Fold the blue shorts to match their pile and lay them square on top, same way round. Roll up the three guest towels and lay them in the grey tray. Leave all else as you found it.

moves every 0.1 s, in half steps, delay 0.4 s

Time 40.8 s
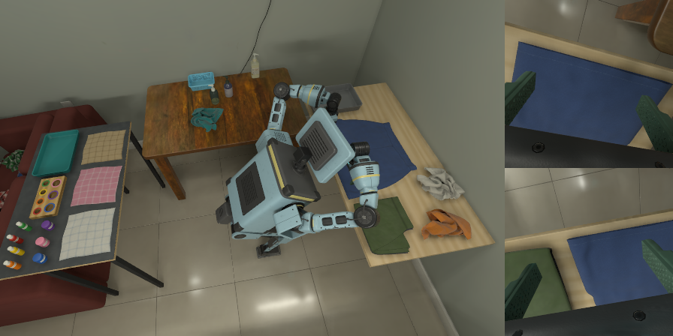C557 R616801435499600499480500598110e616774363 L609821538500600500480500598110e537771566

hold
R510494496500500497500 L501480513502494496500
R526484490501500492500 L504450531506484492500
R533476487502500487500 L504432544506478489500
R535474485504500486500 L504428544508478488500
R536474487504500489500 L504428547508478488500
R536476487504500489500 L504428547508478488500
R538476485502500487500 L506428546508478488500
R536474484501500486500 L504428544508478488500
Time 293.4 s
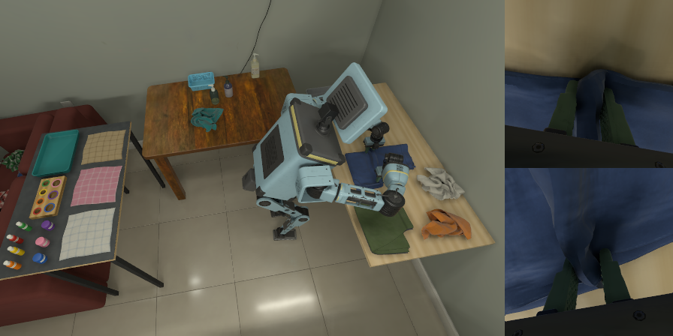C557 R679849453500600500600500506023e650780382 L676849506501600500600499506023e633790570

R500510497499500501494 L499510501500500500493
R500510497499500501494 L499510501500500500493
hold
hold
L499512501
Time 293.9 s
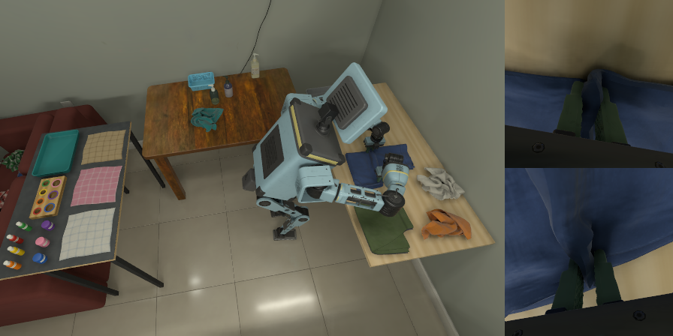C557 R680849453500600501600500506009e650780382 L677848506500600500600500506010e633790570

hold
R501508499
hold
R500510497 L497510503
hold
hold
hold
L499512501
hold
hold
hold
L499510501
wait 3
R501508499 L499512501
hold
R500510497
hold
L499510501
hold
hold
L499512501
hold
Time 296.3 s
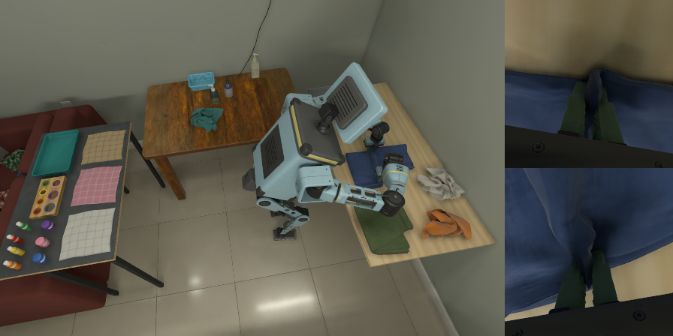C557 R679849453500600501600500506009e650780382 L677848506501600499600499505009e633790570

hold
L499510501
hold
hold
L499512501
hold
hold
hold
L499510501
hold
hold
L499512501
hold
hold
L499510501
hold
hold
L499512501
hold
hold
hold
L499510501
hold
hold
L499512501
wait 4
R501500499 L499502501
R501492499 L499494501
R501484499 L499484501501498501500
R499476499 L499476501
R499470499 L500470500
R500466500 L500468500
R501464501 L500466500
R500464500 L500464500
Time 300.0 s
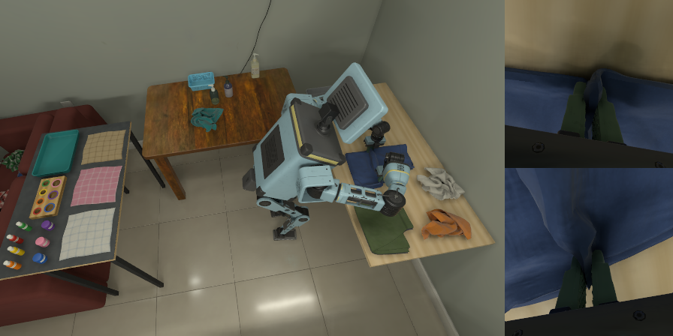C557 R680846452500600500600500506008e650778382 L676845506500600500600500506009e633789570

R499464501 L500464500
R500464500 L500464500
R500466500 L501464499
R500468500 L499468499
R500470500 L500470500
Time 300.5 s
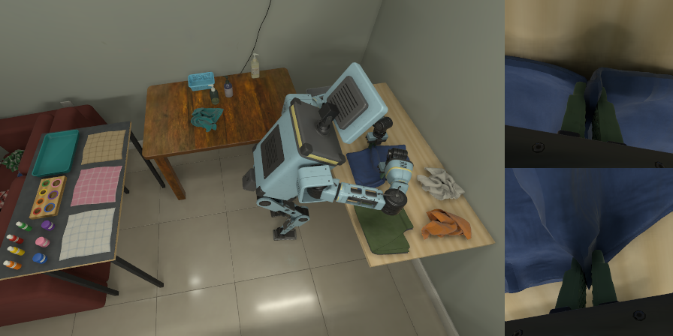C557 R680836453500600500600500506008e649774381 L676836506500600500600500506009e634785570

R500474500 L500472500
R500478500 L500478500e501482499
R500482500 L500482500
R500490500
hold
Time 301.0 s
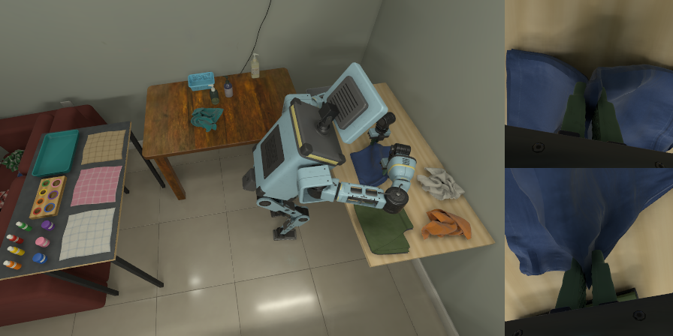C557 R680828453500600500600500506008e649770381 L677828506500600500600500506009e634781570

hold
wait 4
R500490500 L500490500
R500480500 L501480499
R500474500 L501474499
R500474500 L500474500
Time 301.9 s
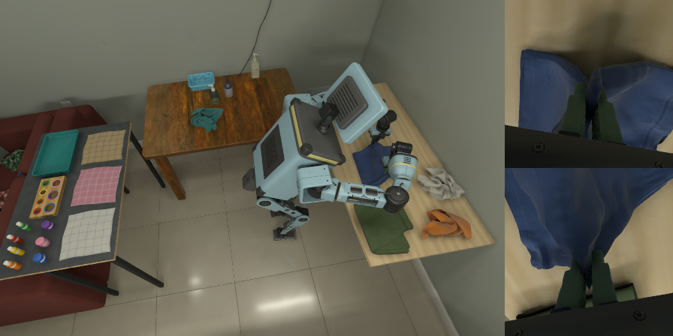C557 R680825453500600500600500506008e649768381 L677825506500600500600500506009e635779570

R503470500 L501470501
R503468500 L503468500
R501466499 L503466500
R501464499 L503462500
R501460501 L503460500
